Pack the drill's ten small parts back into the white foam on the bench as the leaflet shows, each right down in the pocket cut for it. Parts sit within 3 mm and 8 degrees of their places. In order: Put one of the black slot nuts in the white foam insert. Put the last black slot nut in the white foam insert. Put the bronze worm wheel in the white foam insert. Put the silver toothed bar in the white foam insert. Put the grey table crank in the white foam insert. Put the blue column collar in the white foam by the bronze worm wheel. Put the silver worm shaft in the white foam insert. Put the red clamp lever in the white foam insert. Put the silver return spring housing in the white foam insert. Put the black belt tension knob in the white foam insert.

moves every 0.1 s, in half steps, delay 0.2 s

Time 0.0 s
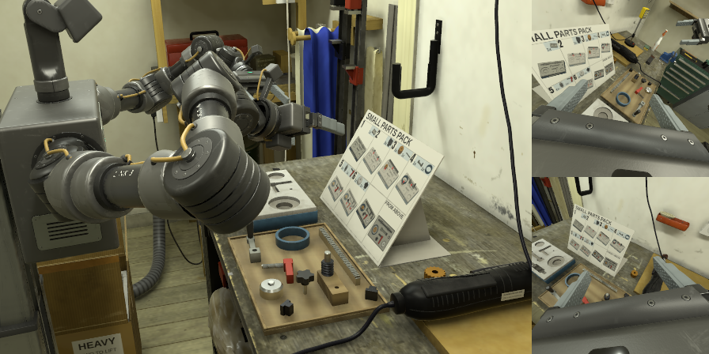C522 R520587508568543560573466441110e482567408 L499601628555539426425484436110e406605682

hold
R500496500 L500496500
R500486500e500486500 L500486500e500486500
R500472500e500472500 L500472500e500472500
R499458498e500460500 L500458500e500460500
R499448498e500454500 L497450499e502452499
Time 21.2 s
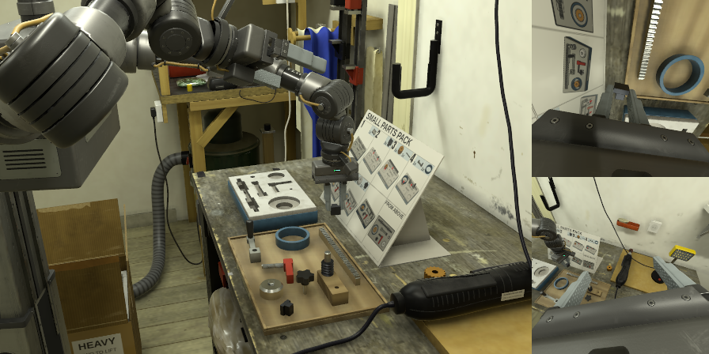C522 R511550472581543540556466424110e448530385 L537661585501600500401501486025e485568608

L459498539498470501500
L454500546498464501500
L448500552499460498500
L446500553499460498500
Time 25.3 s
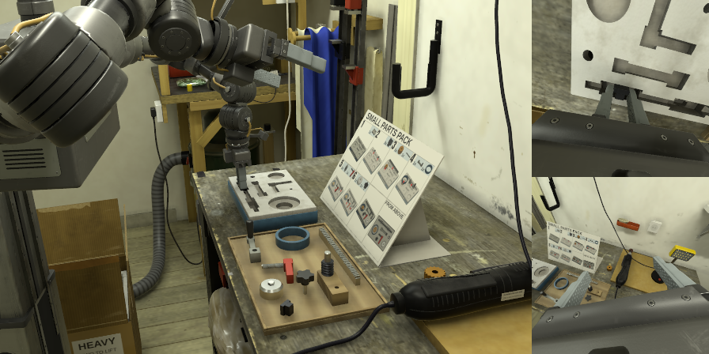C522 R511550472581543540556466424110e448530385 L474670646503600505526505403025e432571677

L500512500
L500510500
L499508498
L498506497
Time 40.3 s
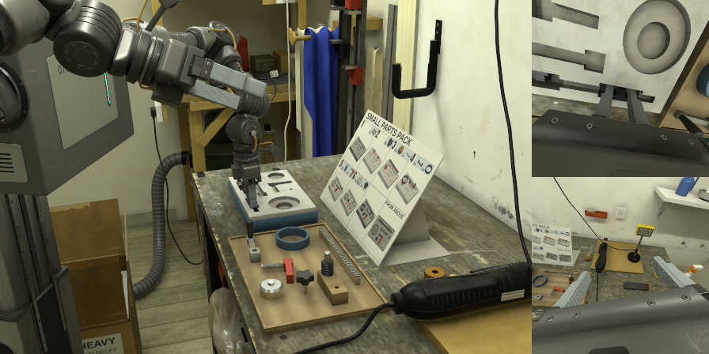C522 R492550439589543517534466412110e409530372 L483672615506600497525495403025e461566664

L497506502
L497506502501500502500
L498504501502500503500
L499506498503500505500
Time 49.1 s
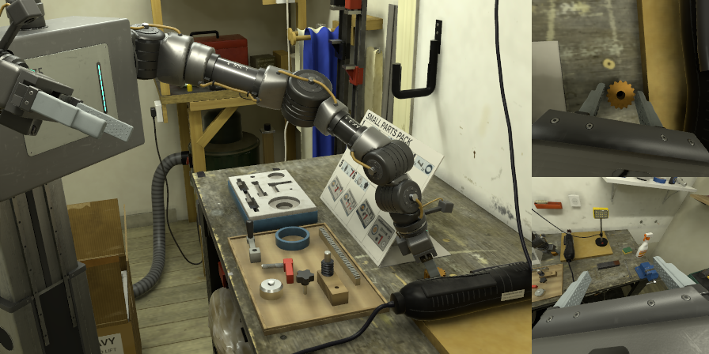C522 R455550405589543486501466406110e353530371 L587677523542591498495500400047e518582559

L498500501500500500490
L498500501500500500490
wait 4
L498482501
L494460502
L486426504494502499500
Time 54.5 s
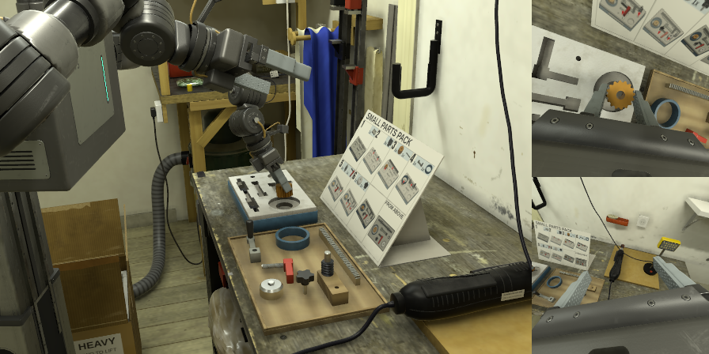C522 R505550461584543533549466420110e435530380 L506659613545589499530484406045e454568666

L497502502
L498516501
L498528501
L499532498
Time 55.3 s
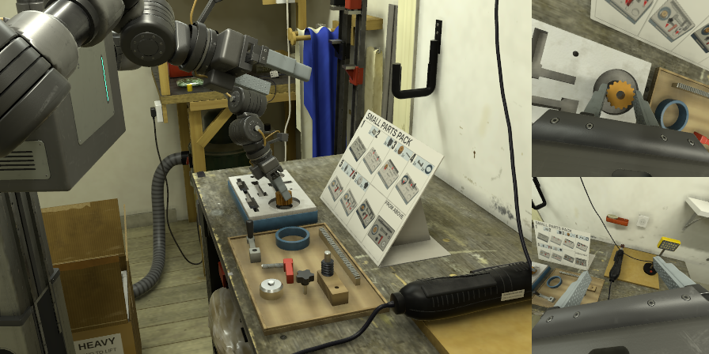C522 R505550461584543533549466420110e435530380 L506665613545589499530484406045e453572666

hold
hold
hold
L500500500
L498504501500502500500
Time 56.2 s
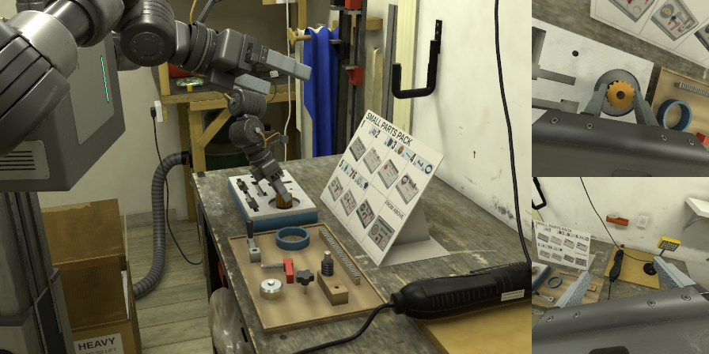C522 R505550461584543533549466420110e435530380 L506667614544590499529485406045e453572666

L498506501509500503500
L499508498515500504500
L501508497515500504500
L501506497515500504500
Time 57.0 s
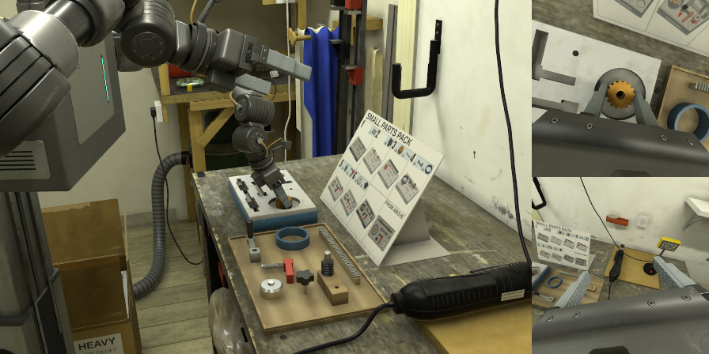C522 R505550461584543533549466420110e435530380 L506670614540591512529499404045e461574659

L499502498501500502500
hold
hold
hold
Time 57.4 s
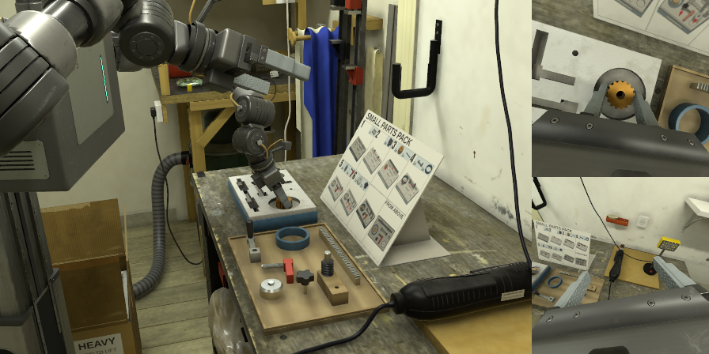C522 R505550461584543533549466420110e435530380 L506671614540591513529500404045e462575657

L500498500500500500500
hold
hold
hold
hold
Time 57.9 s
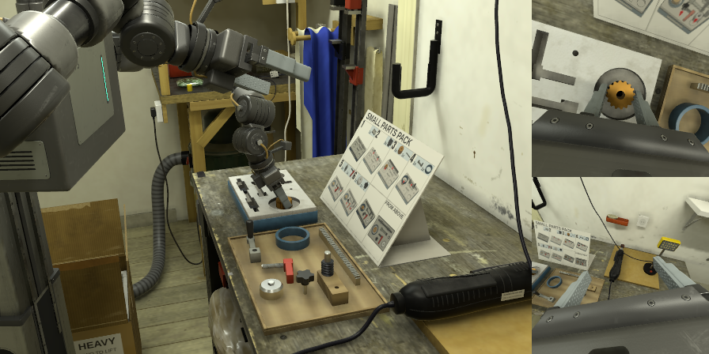C522 R505550461584543533549466420110e435530380 L506671614540591513529500404045e463575657

hold
hold
hold
L498500501500500500514
L498500501500500500510
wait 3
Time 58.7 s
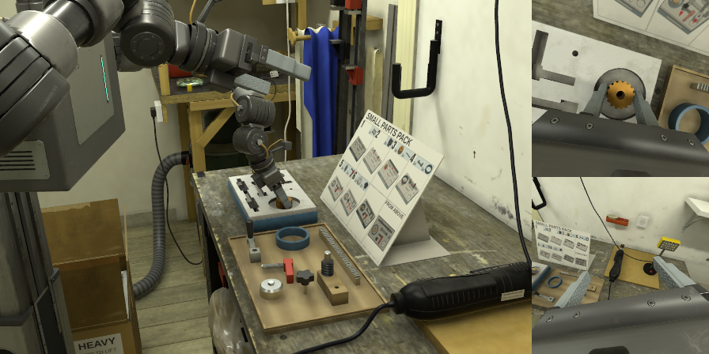C522 R505550461584543533549466420110e435530380 L506671614540591513529500404054e463575657

hold
L499484498
L501470497
L502462496500502500500
L502468496498504501500
L505480489498508504500
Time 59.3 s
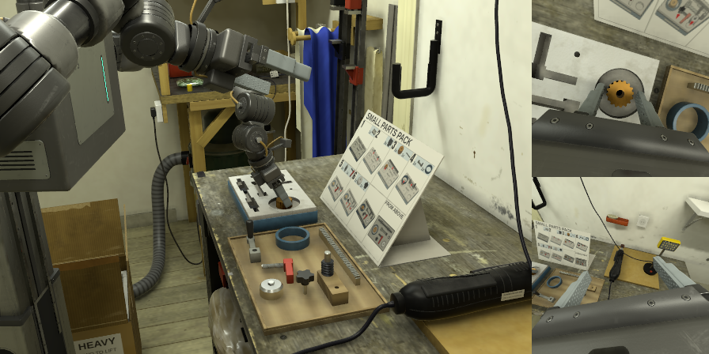C522 R505550461584543533549466420110e435530380 L506668613540591513529500404055e463573658

L509492482499514506475
L513498469499522506500
L518500462501528504500
L522500454503532505500
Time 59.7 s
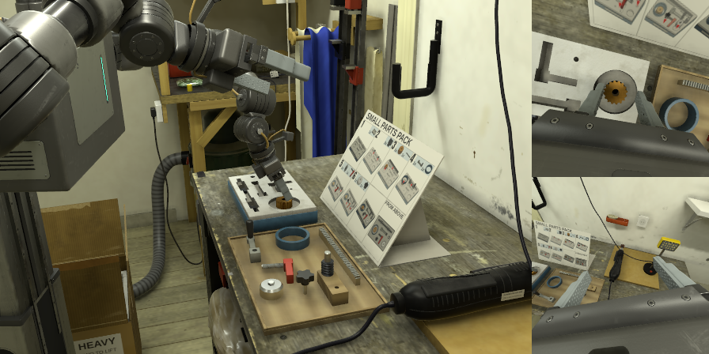C522 R505550461584543533549466420110e435530380 L507663611539592510524500403055e463571658

L523498448505534504500
L524498446508536502500
L524498446509536499500
L524500446511536498500e534498458
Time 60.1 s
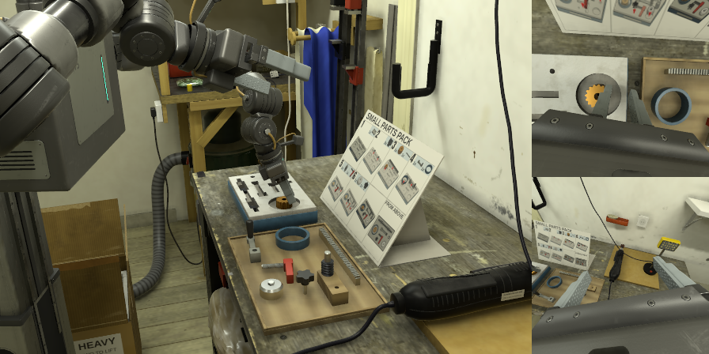C522 R505550461584543533549466420110e435530380 L511663603537593503503502400030e468571653

L524500446511534498500e534496461
L524500446511536498500e532498457
L525500447511536498500e528500459
L523498448509536496500e525498462
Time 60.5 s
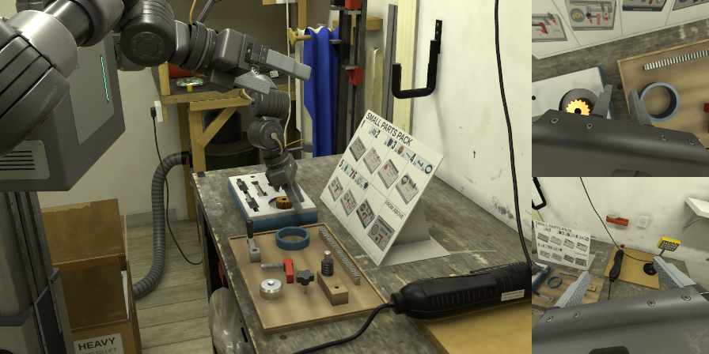C522 R505550461584543533548466420110e435530380 L517663590539592500475510404030e476571643

L523498448509536496500
L522500447509536499500
L524500446510536501500
L524498446510536501500
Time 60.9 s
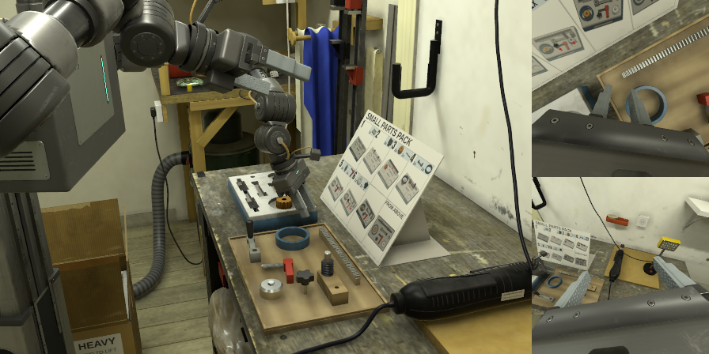C522 R505550461584543533549466420110e435530380 L521663579540592496451518414030e481570635

L524498446509538503500
L525500447510538508500
L523500448509538511500
L523498451510536515500
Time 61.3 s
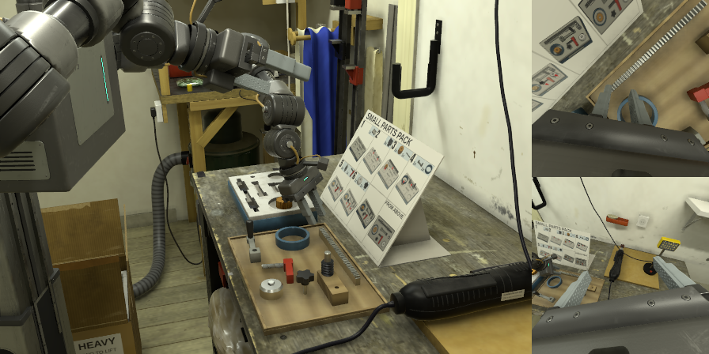C522 R505550461584543533549466420110e435530380 L526663570537592493433522429030e485570627

L523498451511536517500
L520498455512534521500
L518502459512530525500
L516508463512526525500
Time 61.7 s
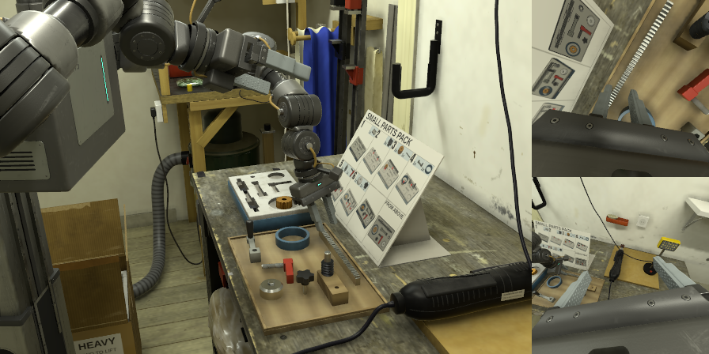C522 R505550461584543532548466420110e435530380 L531663560526596492415519451030e490567614

L514516467511524524500
L512526475511518519500
L508532483508512516500
L503526491506506508500
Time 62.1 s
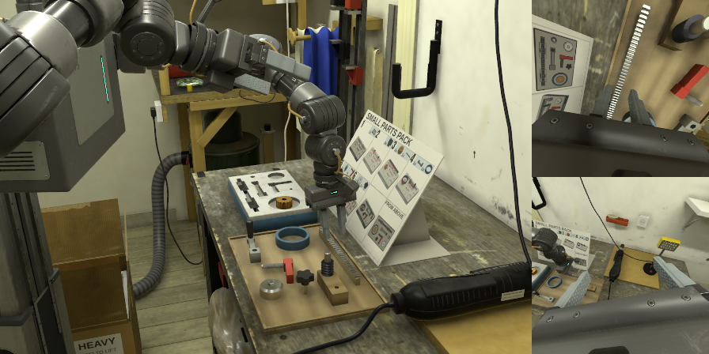C522 R505550461584543532548466420110e435530380 L534665552508600496405506470030e493567595

L501514497
hold
hold
hold
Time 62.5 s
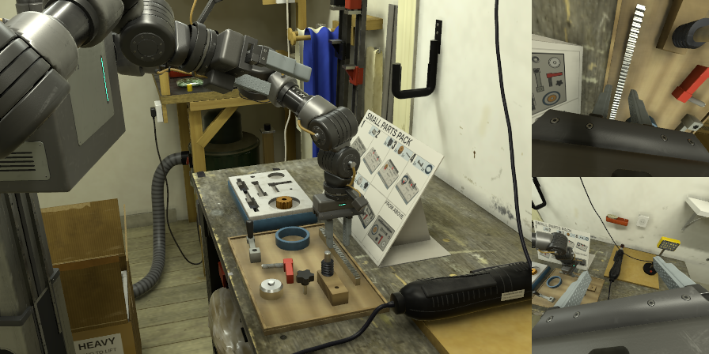C522 R505550460584543533549466420110e435530380 L535670549500600500403500476030e492571582

hold
hold
L501510502
L501520502500502500500
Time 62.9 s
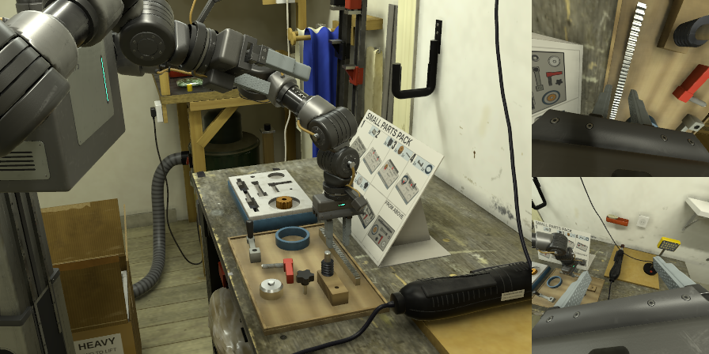C522 R505550461584543533549466420110e435530380 L535670549500600500403500475030e492571582

L499526503
L500522500
L500516500
L500510500
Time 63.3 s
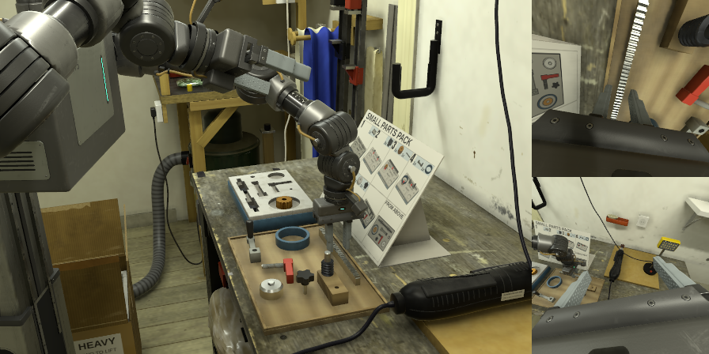C522 R505550461584543533549466420110e435530380 L535673550500600500403500476030e491573580

hold
hold
L500500500500500500470
hold
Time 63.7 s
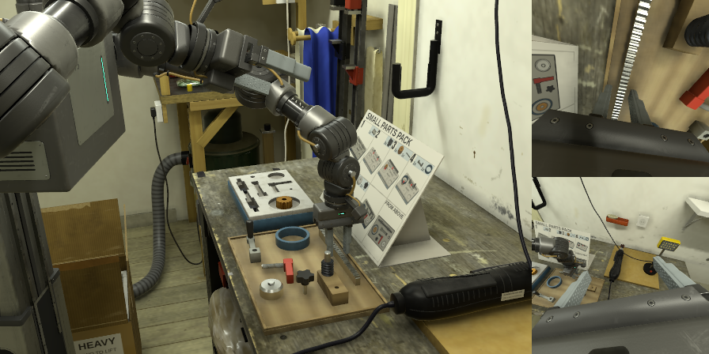C522 R505550461584543533549466420110e435530380 L535676550500600500403500476030e491575579

hold
hold
hold
hold
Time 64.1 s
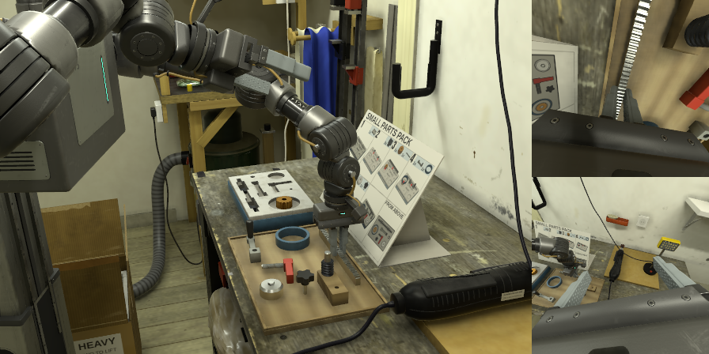C522 R505550461584543533549466420110e435530380 L535676549500600500403500476012e491575579

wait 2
L499482503
L498462504
L492432513
L482416524
L471430543499500498500
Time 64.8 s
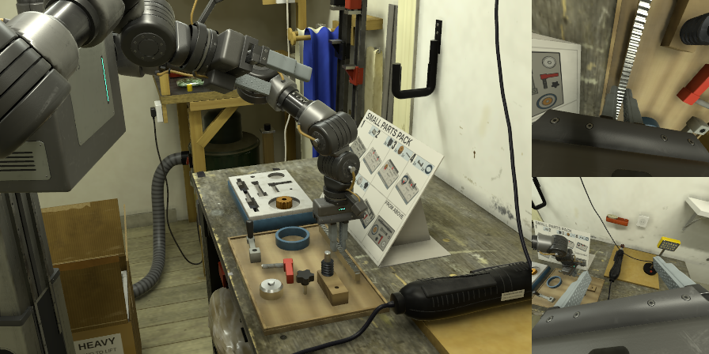C522 R506550461584543533549466420110e435530380 L535671550500600500403500476012e491573581

L460460556
L448486573
L441494585499500498500
L435498594
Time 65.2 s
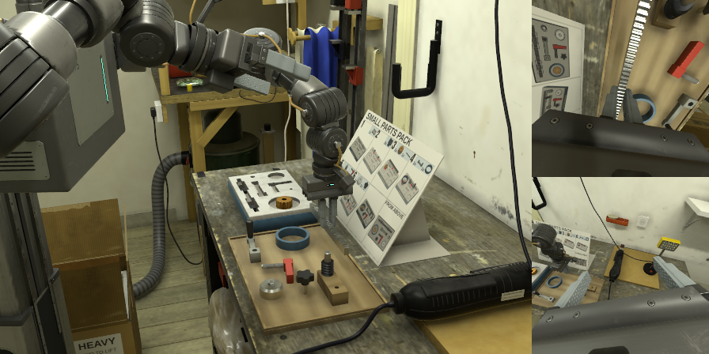C522 R505550461584543533549466420110e435530380 L529660559501600500403501476012e493563598

L432496596499498498500e471488611
L432496596e465486603
L430498597502500499500
L431498594501500497500
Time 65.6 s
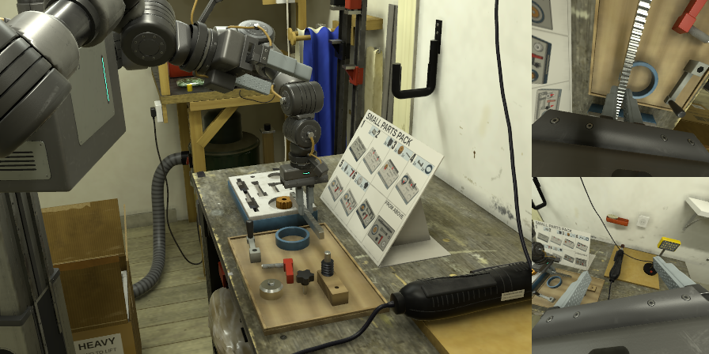C522 R505550461584543533549466420110e435530380 L514660580503600499403503476012e486560627

L430498597
L431498599
L431498599502500499500
L430498597501500497500
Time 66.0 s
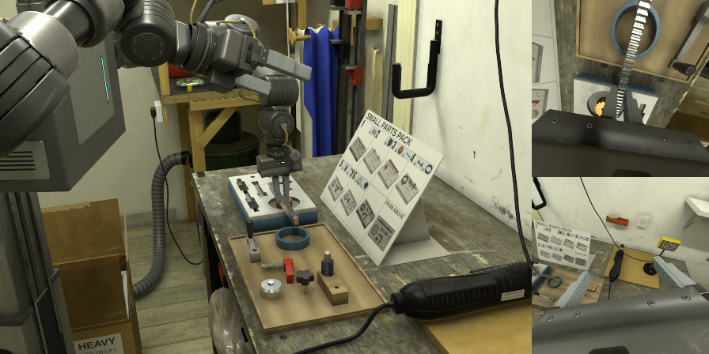C522 R505550461584543533549466420110e435530380 L502660597505600499403504476012e478559642

L434496592
L439498584
L445498576502500499500e425492560
L455504562e436494548
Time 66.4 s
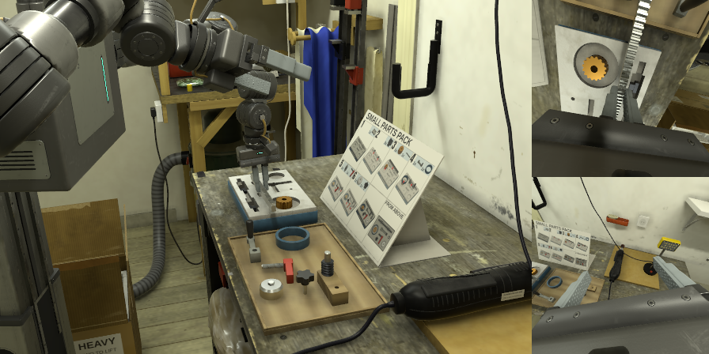C522 R505550461584543533549466420110e435530380 L488660617506600499403506476012e462559661

L468508546501500497500e448498535
L480516531
L487520516
L493516507
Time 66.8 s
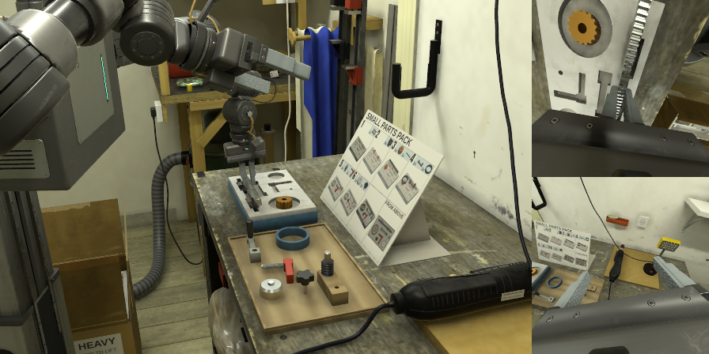C522 R505550461584543533549466420110e435530380 L480662629508600500403507476012e448558671

L498506501
L500500500
hold
hold
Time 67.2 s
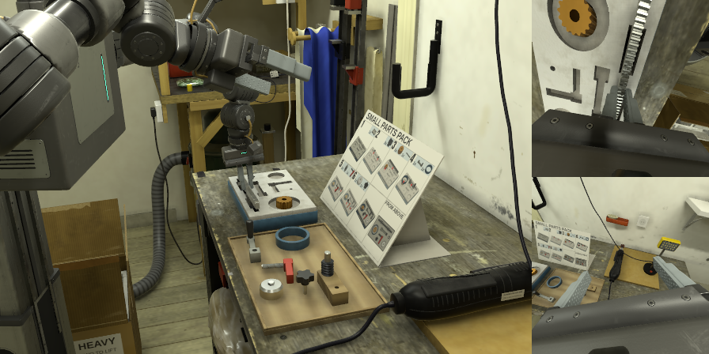C522 R505550461584543533549466420110e435530380 L479665630508600500403507476012e446560672

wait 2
L497496499
L494496499500498500500
hold
L497500499
L497502499
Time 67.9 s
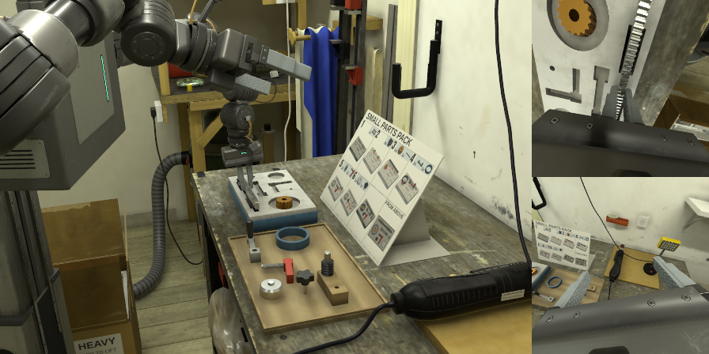C522 R505550461584543533549466420110e435530380 L479665630507600500403507475012e446560672

L496504501
L497504502501500502500
L498504501501500504500
L499504498500500507500
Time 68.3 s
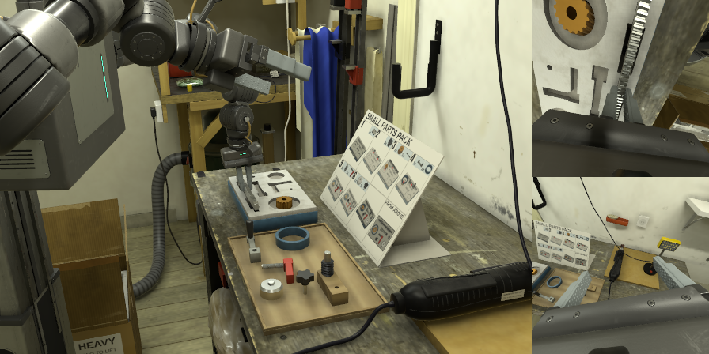C522 R505550461584543533549466420110e435530380 L478666630507600500403507475012e446560672

L499504498500500507500
L500506500500500507500
L500506500500500507500
L502504499
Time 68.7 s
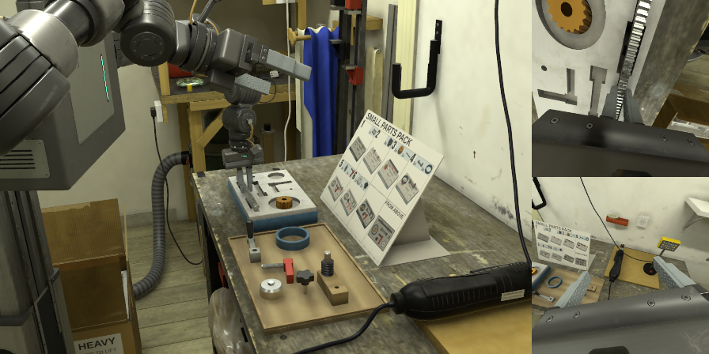C522 R505550461584543533549466420110e435530380 L478668631503600500403503475012e449561670

L501504497
L499504498
hold
hold
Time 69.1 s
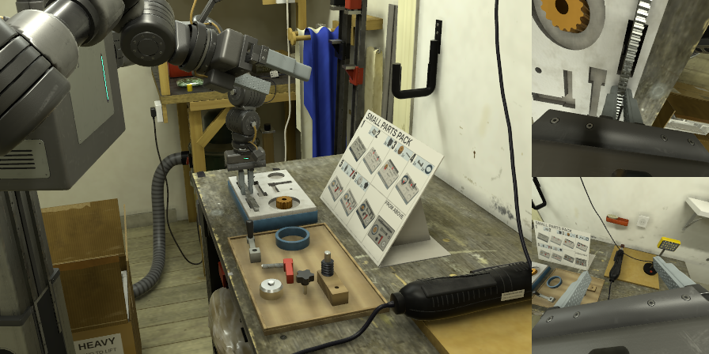C522 R505550461584543533549466420110e435529380 L478670630500600500403500475012e450562669

hold
L500498500
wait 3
L500496500
hold
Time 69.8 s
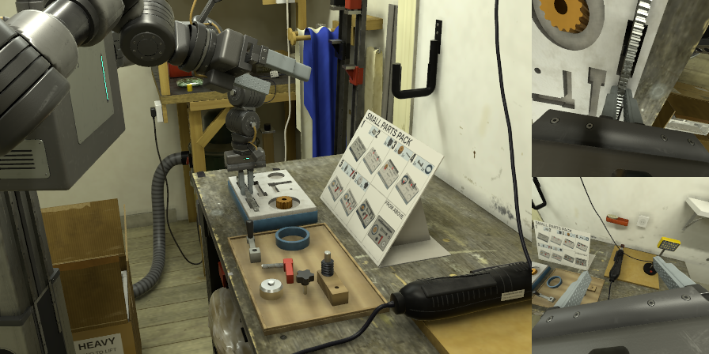C522 R505550461584543533549466420110e435530380 L478670630500600500403500475012e450562669

hold
hold
L499496498500500500514
L499500498500500500509
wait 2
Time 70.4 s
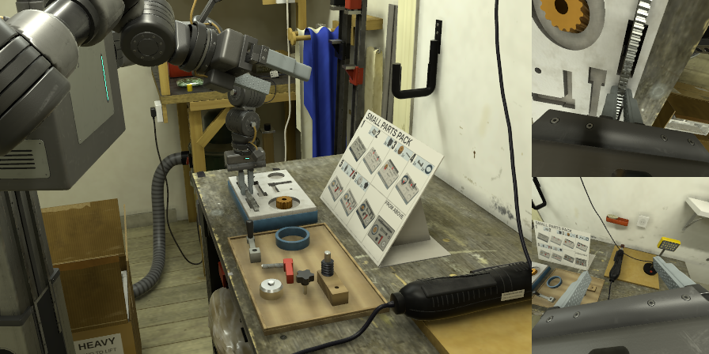C522 R505550461584543533549466420110e435529380 L478669630500600500403500475023e450562670

hold
hold
hold
L500496500
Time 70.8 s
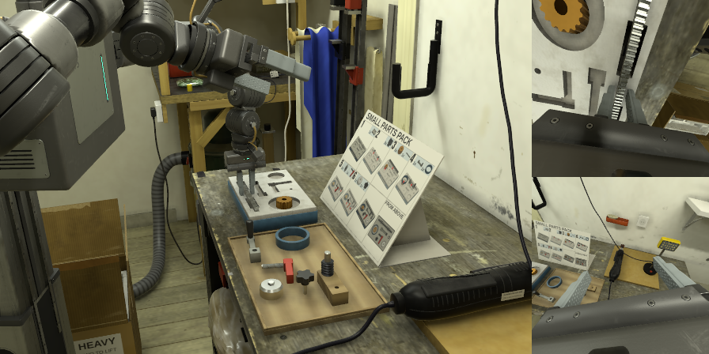C522 R505550461584543533549466420110e435530380 L478670630500600500403500475021e450562669

L500482500
L499466498
L500452493502496496500
L502446484503492491500
L504462473503486483500
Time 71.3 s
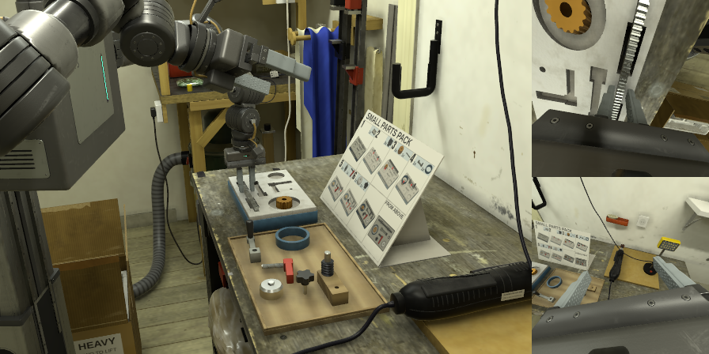C522 R505550461584543533549466420110e435530380 L478665630500600500403500475021e449559671

L502484463503480479523
L502498453500474476500
L505500446499472474500
L507500442498470475500
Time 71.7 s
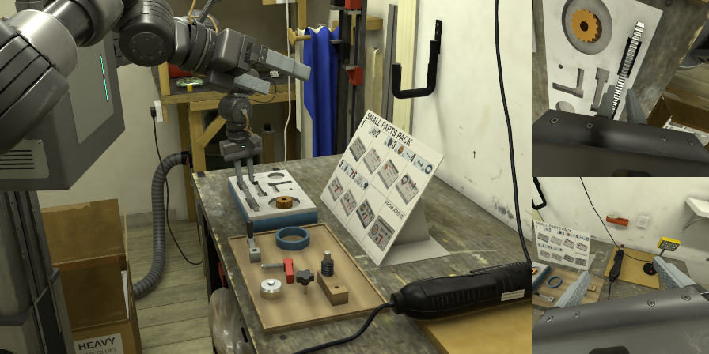C522 R505550461584543533549466420110e435530380 L479659625510599503406511466021e449558671

L507500438496468476500e561516454
L506500433491466479500e566514444
L505500432488464482500
L505500432484464487500
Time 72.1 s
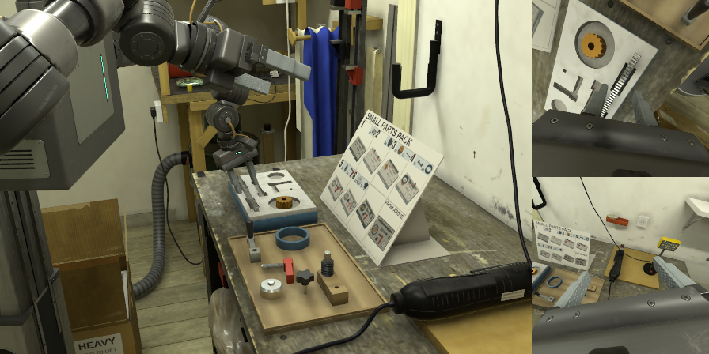C522 R505550461584543533549466420110e435530380 L480659612529596506421527445044e461562662

L506500431482466491500
L506500431481468493500
L506500431481468496500
L505500432479468497500
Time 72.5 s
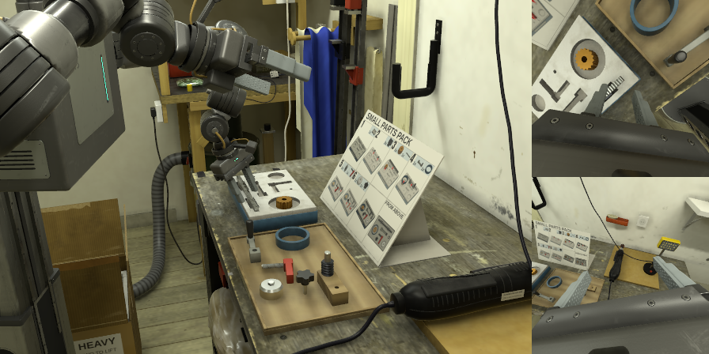C522 R505550461584543533549466420110e435530380 L481659598536593503439526425044e473565648

L506500431478468500500e539502440
L506500431478468503500e534498439
L506498431479468504500
L505498432479470504500
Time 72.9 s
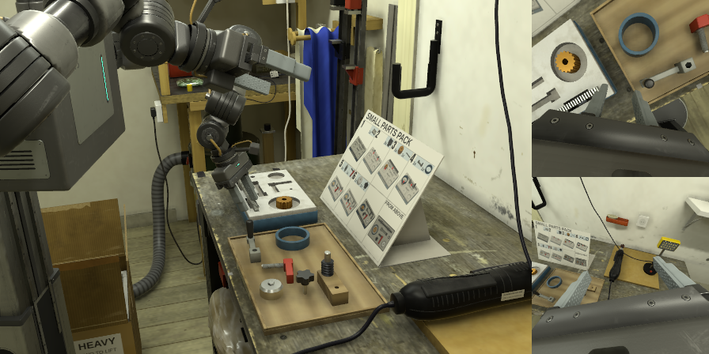C522 R505550461584543533549466420110e435530380 L482659586537593498456516412044e480566638

L505500429480470506500
L506500431484470506500
L506500431489468505500
L506500433494468502500
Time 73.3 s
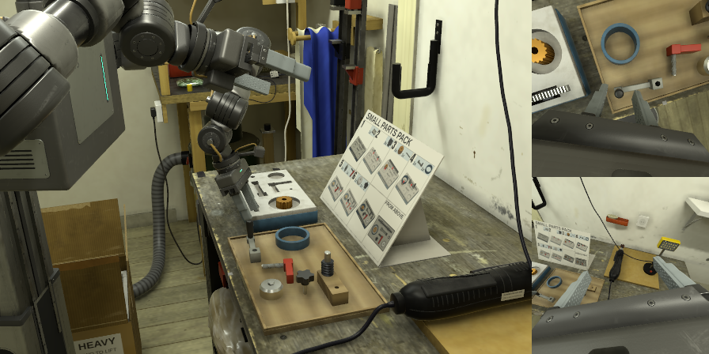C522 R505550461584543533549466420110e435529380 L484659572535593492476501403044e485566627

L505502436498468501500e529478375
L505512446503470498500e523480369
L504524456507474496500e512498381
L500536471507482496500e501524415
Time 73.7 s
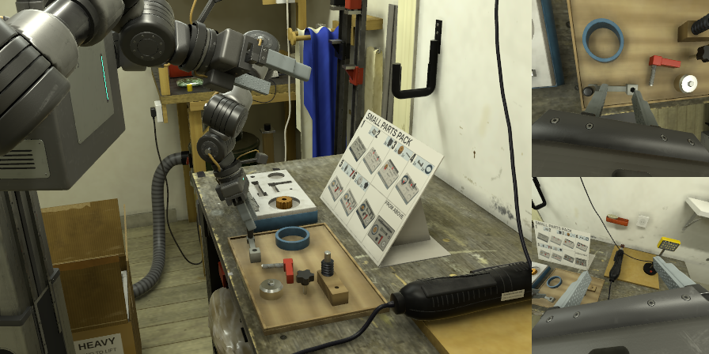C522 R505550461584543532548466420110e435529380 L485659558535594495499495400044e492565606

L501538480505488497500e495530443
L500530493e495522472
L501516497502496499500e498512487
hold
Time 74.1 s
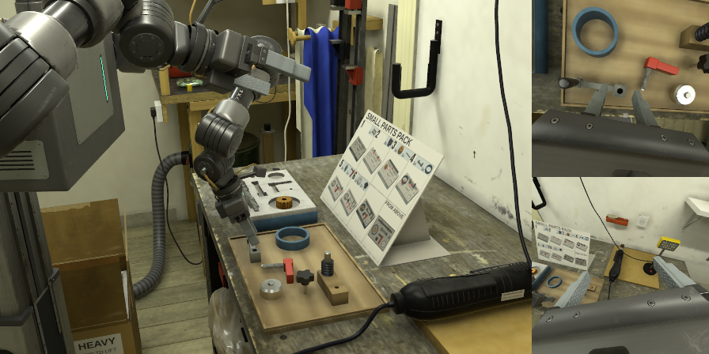C522 R505550460584543533549466420110e435529380 L486666551537593505513500401044e493568586

L499500498500500500500
hold
hold
hold
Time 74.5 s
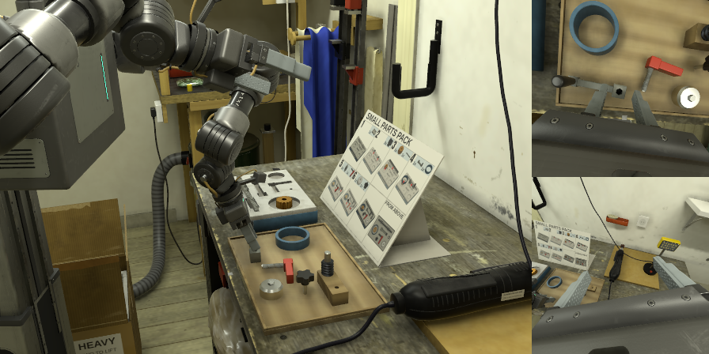C522 R505550461584543533549466420110e435529380 L486668551537593505514500401044e492569586

L501510502
L502522503
L501528502
L501524502500502500500
